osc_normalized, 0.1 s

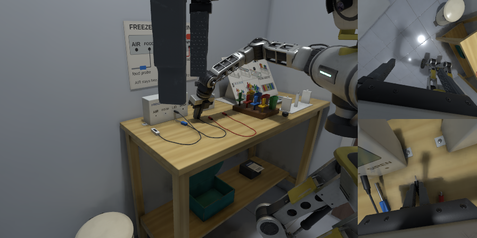R 504 -334 16, 26 -26 -93, -70 -71 0, 10. L 386 410 345, 0 0 -100, 0 -100 0, 110. Base. Camera 341 621 382, 24 -90 -37, -97 -25 -2

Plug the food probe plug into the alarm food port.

[0.000, 0.000, 0.000, 0.000, 0.000, 0.000, 0.99, 0.000, 0.000, 0.000, 0.000, 0.000, 0.000, -1.00, 0.000, 0.000, 0.000]
